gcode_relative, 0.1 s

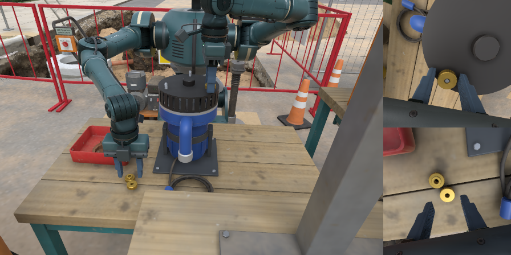R 600 -159 780, 0 -1 -100, -5 100 -1, 44. L 470 55 1001, 0 -1 -100, -100 -7 0, 38. Base. Camera 1110 24 1260, -85 -2 -53, -4 100 3

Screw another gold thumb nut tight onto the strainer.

T2 G91 G1 X0.1 Y0.0 Z0.0 A-0.1 B0.4 C12.8 S38.0
